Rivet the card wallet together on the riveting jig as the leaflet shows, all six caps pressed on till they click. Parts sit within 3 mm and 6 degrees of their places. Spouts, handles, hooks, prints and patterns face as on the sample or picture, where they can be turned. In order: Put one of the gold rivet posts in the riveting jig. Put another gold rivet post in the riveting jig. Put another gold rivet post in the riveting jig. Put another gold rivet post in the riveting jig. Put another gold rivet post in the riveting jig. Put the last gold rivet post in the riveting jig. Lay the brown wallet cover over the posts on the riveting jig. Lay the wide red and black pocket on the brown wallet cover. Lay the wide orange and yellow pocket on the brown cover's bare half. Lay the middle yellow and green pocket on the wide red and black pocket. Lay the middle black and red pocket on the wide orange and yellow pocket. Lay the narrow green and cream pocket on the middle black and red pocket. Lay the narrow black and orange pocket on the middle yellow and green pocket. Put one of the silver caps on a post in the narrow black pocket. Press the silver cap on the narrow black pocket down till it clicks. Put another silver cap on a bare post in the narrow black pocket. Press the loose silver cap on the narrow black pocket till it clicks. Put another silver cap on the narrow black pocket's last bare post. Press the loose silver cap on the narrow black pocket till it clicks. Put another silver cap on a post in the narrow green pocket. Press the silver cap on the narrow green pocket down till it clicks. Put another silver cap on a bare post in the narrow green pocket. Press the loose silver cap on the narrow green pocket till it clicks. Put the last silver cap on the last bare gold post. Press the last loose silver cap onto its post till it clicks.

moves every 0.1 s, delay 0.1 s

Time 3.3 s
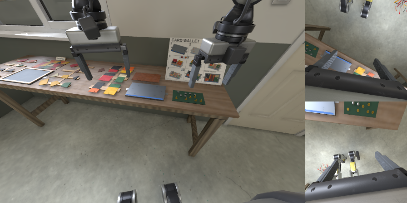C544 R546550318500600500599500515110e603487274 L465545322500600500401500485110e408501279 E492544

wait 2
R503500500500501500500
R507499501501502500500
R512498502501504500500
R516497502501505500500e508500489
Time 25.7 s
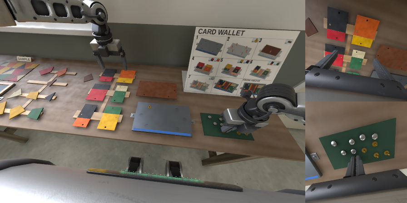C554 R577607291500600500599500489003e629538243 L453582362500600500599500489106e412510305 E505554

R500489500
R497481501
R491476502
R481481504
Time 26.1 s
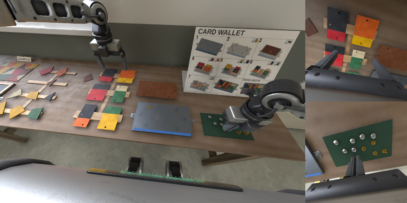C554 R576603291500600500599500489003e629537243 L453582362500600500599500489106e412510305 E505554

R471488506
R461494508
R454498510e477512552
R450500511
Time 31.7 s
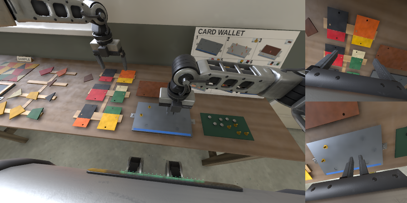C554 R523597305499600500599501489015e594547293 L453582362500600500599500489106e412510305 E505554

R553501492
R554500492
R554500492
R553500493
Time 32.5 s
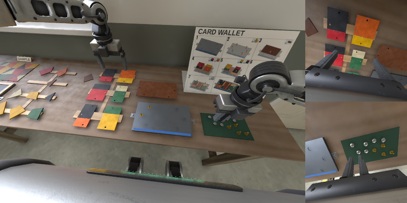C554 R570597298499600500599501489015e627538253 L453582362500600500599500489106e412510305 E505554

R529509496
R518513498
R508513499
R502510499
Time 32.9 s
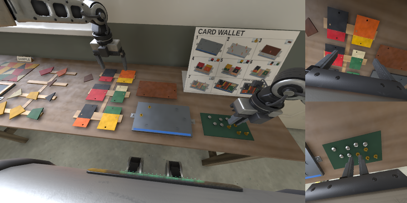C554 R584600296500600500599500489015e630535241 L453582362500600500599500489106e412510305 E505554

hold
hold
hold
hold
hold
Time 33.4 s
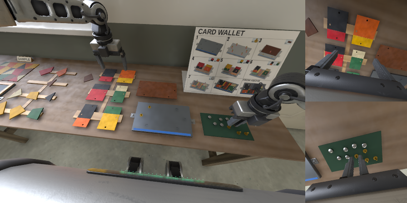C554 R584603296500600500599500489015e630536241 L453582362500600500599500489106e412510305 E505554

R500505501
R500509501
R500511500
R500509500
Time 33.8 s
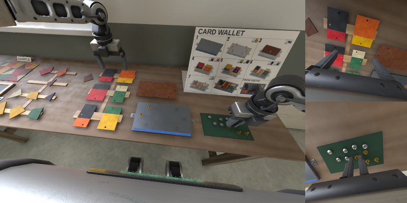C554 R584605296500600500599500489015e630536242 L453582362500600500599500489106e412510305 E505554

R500505500
R500502500
hold
hold
R500500500500500500485
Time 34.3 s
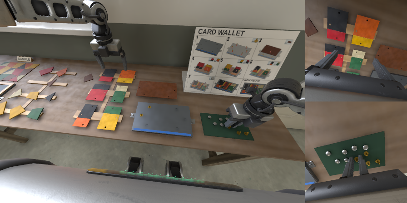C554 R584607296500600500599500489015e630537242 L453582362500600500599500489106e412510305 E505554

hold
hold
hold
R500499500
R500495500
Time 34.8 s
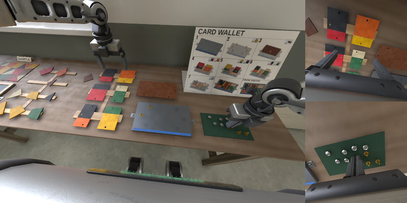C554 R584607296500600500599500489003e630537242 L453582362500600500599500489106e412510305 E505554

R500489500
R497482500
R492477501
R482480500
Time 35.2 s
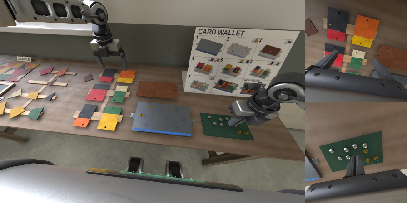C554 R583601296500600500599500489003e630536242 L453582362500600500599500489106e412510305 E505554

R471487500
R460494500
R453498501
R450500501e480513547
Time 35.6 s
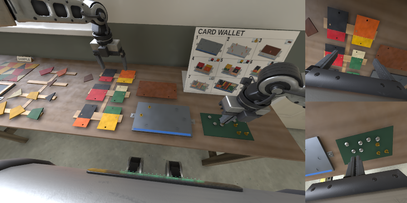C554 R569596296500600500599500489003e628538251 L453582362500600500599500489106e412510305 E505554

R448501500e475511549
R448500500
R449500501
R448500501
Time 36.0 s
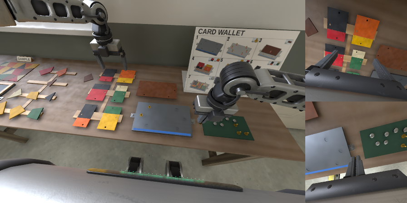C554 R546596296500600500599500489003e617544272 L453582362500600500599500489106e412510305 E505554

R448500500
R448500500
R448500500
R448500500
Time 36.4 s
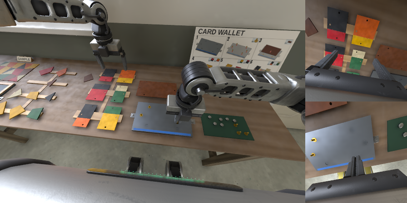C554 R520596297500600500599499489003e592549294 L453582362500600500599500489106e412510305 E505554

R449500501
R453501501
R460503500
R471509500
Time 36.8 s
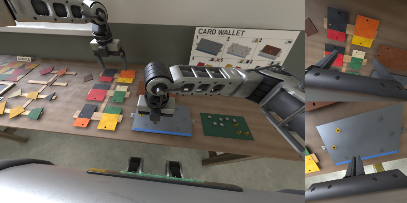C554 R502597297501600500599499489003e575550300 L453582362500600500599500489106e412510305 E505554

R481515500
R491516500
R497512500
R500506500
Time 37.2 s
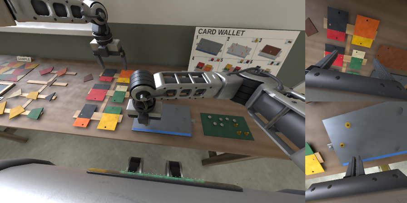C554 R494603297500600500599500489003e566553301 L453582362500600500599500489106e412510305 E505554

hold
hold
R500500500
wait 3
R500503500495500500500
R500505499491500501500
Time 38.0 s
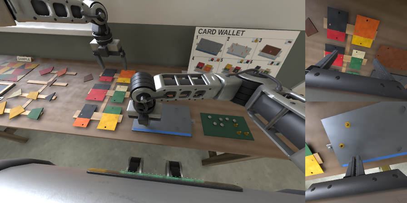C554 R494604297500600500599500489003e566554301 L453582362500600500599500489106e412510305 E505554

R500505500494500501500
R500504500
R500503500
R500502501
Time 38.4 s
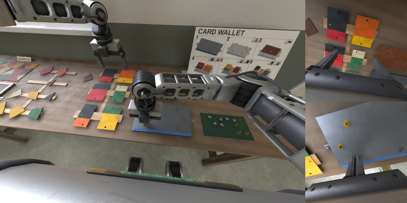C554 R494606297499600491599500489003e567555300 L452582362500600500599500489106e412510305 E505554

R500502502502500500500
R500502502505500500500
R500501500506500499500
R500501500506500499500
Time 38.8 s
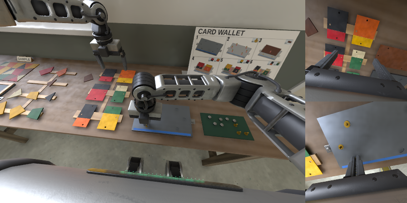C554 R494606297499600496599500489003e567555300 L453582362500600500599500489106e412510305 E505554

R500501499
hold
hold
R500501500500500500512
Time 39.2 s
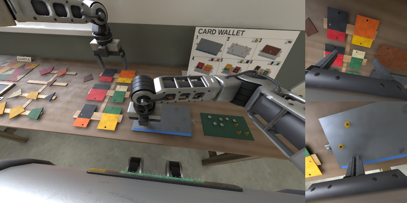C554 R494606297500600500599500489003e566555300 L453582362500600500599500489106e412510305 E505554

hold
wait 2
R500499500
R500495500
R501489500
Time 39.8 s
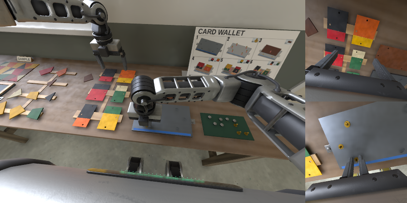C554 R494606297500600500599500489015e566555300 L453582362500600500599500489106e412510305 E505554

R505482500
R511479499
R522484498
R533492497
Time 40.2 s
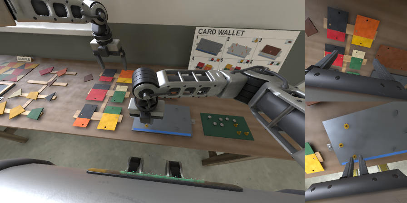C554 R497599297500600500599500489015e569551301 L453582362500600500599500489106e412510305 E505554

R544497497
R551500497
R554500496
R554500495
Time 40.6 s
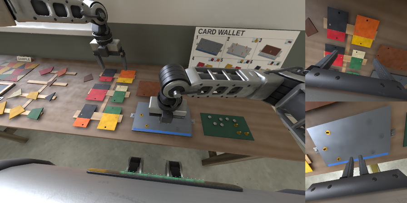C554 R515597295500600500599500489015e587549296 L453582362500600500599500489106e412510305 E505554

R553500496
R554501496
R554501496
R554500496
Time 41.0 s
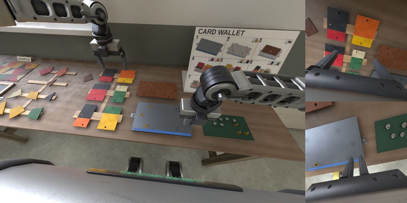C554 R539597293499600500599501489015e610546280 L453582362500600500599500489106e412510305 E505554

R554500496
R554500496
R554500496
R553500496
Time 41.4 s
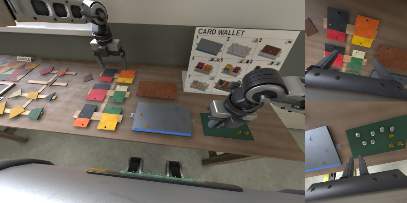C554 R563597292499600500599501489015e626539256 L453582362500600500599500489106e412510305 E505554

R550500496
R546501497
R535506498
R523511498
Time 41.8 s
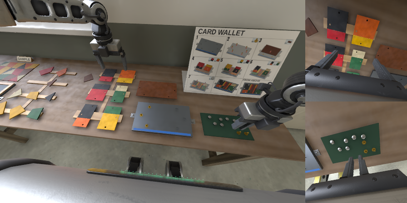C554 R585597290499600500599501489015e631532235 L452582362500600500599500489106e412510305 E505554

R512513499
R505512500
R501507500
hold
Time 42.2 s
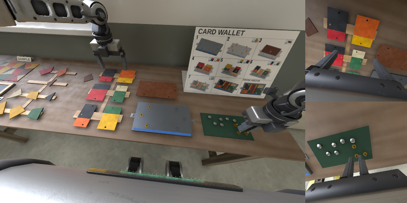C554 R592602289500600500599500489015e631532231 L452582362500600500599500489106e412510305 E505554

R499500500
hold
hold
R500505500
R500509500
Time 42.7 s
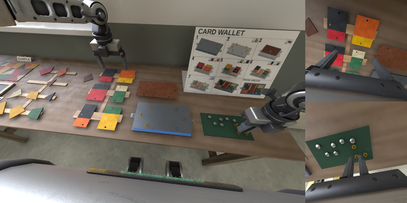C554 R592603289500600500599500489015e631532231 L453582362500600500599500489106e412510305 E505554

R500510500
R500509500
R500506500
hold
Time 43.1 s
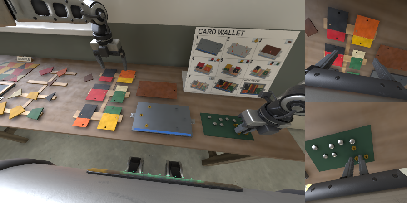C554 R592607289500600500599500489015e631533232 L453582362500600500599500489106e412510305 E505554

hold
R500500500500500500485
hold
hold
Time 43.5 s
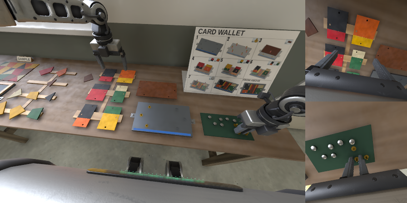C554 R592607289500600500599500489010e631533232 L453582362500600500599500489106e412510305 E505554

hold
R500499500
R500495500
R500489500
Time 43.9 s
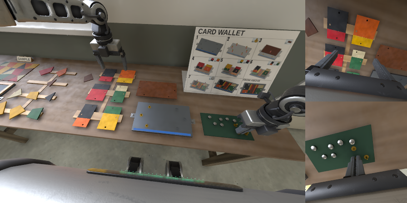C554 R592607289500600500599500489003e631533232 L453582362500600500599500489106e412510305 E505554

R497481502
R492476504
R483481508
R473488512
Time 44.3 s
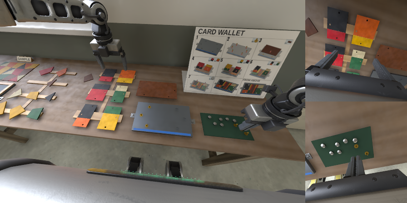C554 R589599291500600500599500489003e631532232 L453582362500600500599500489106e412510305 E505554

R463495517
R456498520e490512551
R453500521e484512555
R453500522
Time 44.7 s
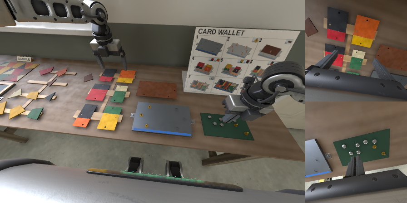C554 R572596298500600500599500489003e628537249 L452582362500600500599500489106e412510305 E505554

R453500522
R452500522
R452500521
R453501521
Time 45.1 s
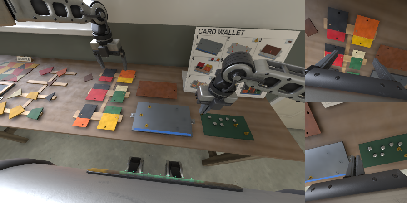C554 R551596308500600500599500489003e617542272 L453582362500600500599500489106e412510305 E505554

R457501519
R463503517
R473509513
R482515508
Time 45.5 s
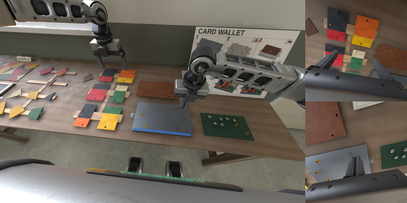C554 R533598316500600500599500489003e601546288 L453582362500600500599500489106e412510305 E505554

R491516503
R497512501
R500506500
hold
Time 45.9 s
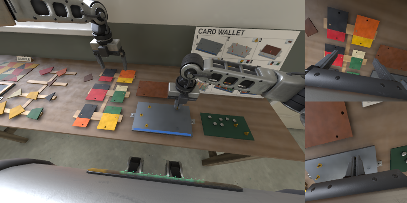C554 R530603317500600500599500489003e597549291 L453582362500600500599500489106e412510305 E505554

hold
hold
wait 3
R500503499495500500500
R500505499491500501500
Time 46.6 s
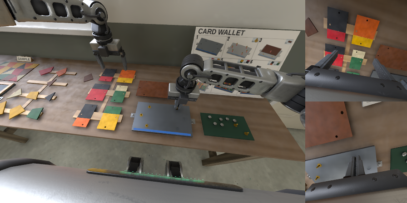C554 R530604317500600499599500489003e597549290 L453582362500600500599500489106e412510305 E505554

R500505499493500501500
R500504500
R500502501
R500501502501500500500
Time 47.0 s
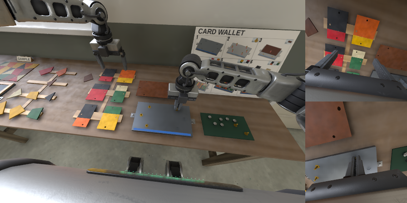C554 R530606317499600491599500489003e595550291 L453582362500600500599500489106e412510305 E505554

R500501502503500500500
R500501501505500499500
R500500500506500499500
R500501499505500500500
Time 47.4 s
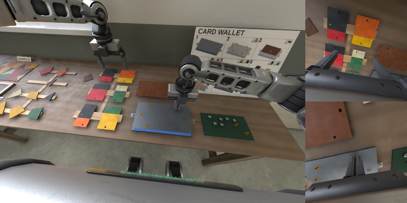C554 R530606318500600496599500489003e596550291 L452582362500600500599500489106e412510305 E505554

R500501499503500500500
hold
hold
hold
R500500500500500500512
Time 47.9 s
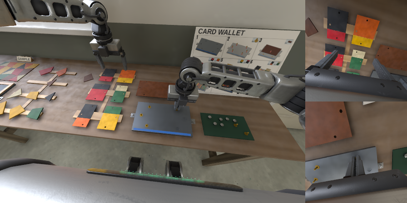C554 R530606317500600500599500489003e597550290 L453582362500600500599500489106e412510305 E505554

hold
R500500500
hold
R500498500
R500494500
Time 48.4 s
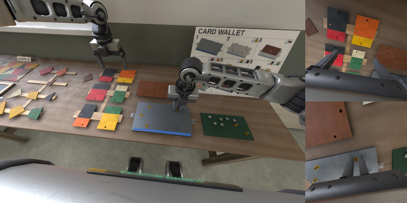C554 R530606317500600500599500489015e597550290 L453582362500600500599500489106e412510305 E505554

R502487500
R505481498
R511481495
R520486492
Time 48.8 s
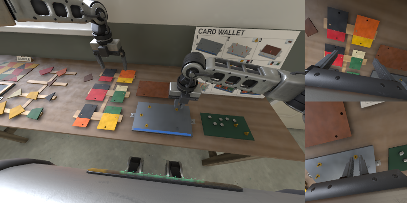C554 R531601317500600500599500489015e598547290 L453582362500600500599500489106e412510305 E505554

R530493488
R538498484
R543500482
R545501481
